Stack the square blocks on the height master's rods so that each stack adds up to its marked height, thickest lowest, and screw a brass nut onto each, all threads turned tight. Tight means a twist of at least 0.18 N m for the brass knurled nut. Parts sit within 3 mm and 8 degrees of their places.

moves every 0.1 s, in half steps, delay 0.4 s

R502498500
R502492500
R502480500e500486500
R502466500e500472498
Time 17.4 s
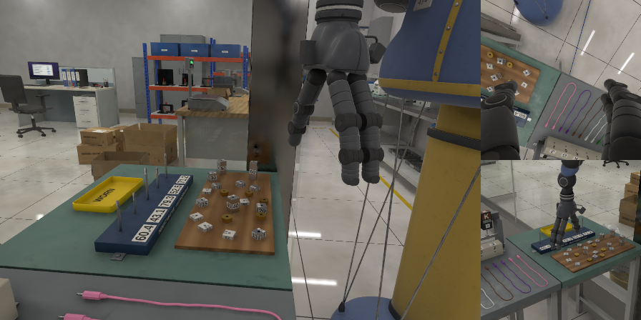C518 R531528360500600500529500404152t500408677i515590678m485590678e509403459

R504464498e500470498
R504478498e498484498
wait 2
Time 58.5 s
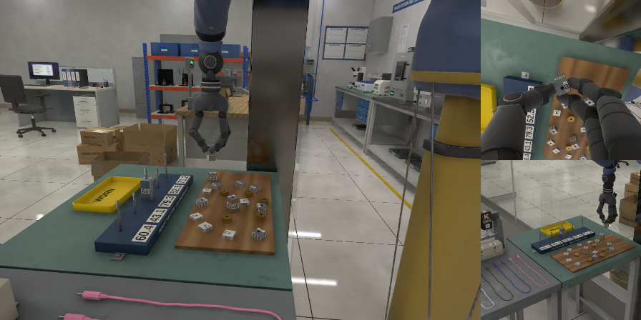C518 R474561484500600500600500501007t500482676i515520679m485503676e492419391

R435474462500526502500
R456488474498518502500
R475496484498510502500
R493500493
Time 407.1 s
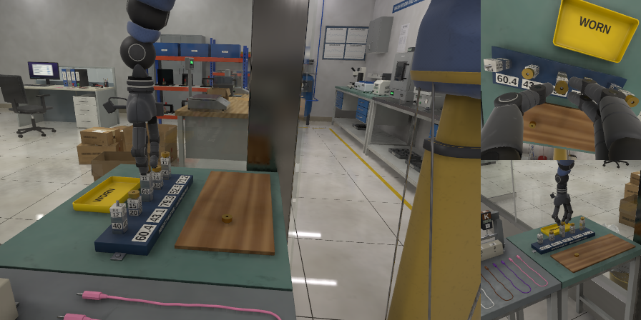C518 R441560430500600500482500598027t500475676i515524678m485524678e498390379

R504498502500426500500t500502500i500498500m500498500
R502496502500454500500t500505500i500495500m500495500
R502496502500482500500
Rt500504500i500495500m500495500
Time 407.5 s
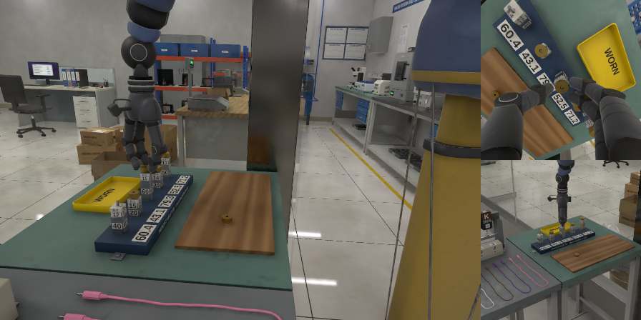C518 R441559430500600500419500559027t500475676i515524678m485524678e498394375

Rt500504500i500501500m500495500
Rt500505500i500501500m500495500
Rt500499500m500495500
Rm500495500
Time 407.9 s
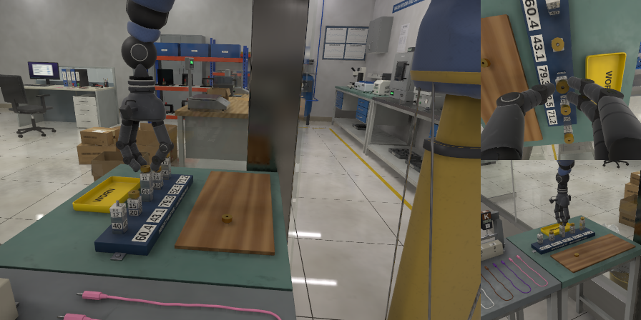C518 R441559431500600500404500526020t500479676i515521678m485521678e498395373

Rt500503499i500498499m500499499
R502498500t500513496i500491497m500492497
R502498500500502500500t500517494i500488496m500489495
R502496500500522500500t500517493i500487496m500488495
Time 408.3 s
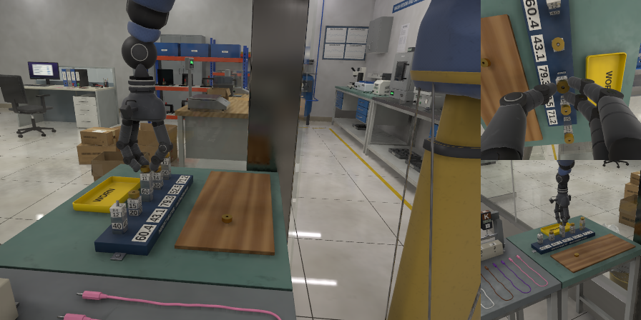C518 R441559431500600500404500527015t500481677i515522678m485515678e498395373

R502496500500548500500t500518492i500486495m500487494
R500498498500574500500t500518492
R500498498500592502500t500520491i500485495m500486494
R500496500500598502500t500522489i500484493m500484493
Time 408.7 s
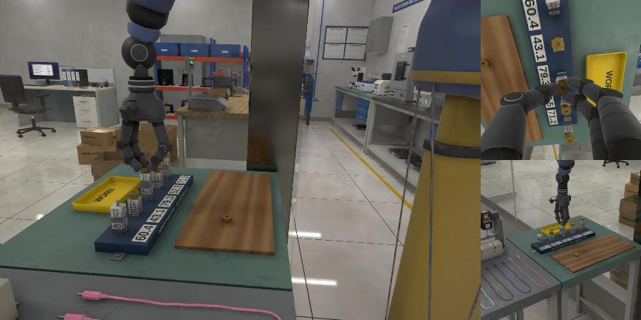C518 R441559431500600500404500529011t500483676i515520678m485513678e498395373

R498496500498600500500t500524489i500482493m500483493
R496496500500600500500
R496498502500600500500i500483493m500484493
R496498502500600502500
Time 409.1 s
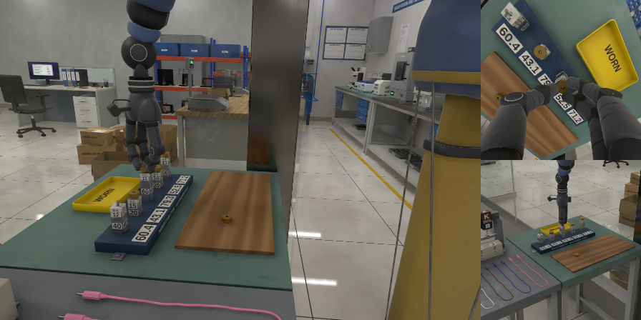C518 R441560430500600500436500577010t500483676i515519678m485513677e498393375

R496498504500602502500
R496498504500602500500
R496498506502600500500
R498498506502600500500
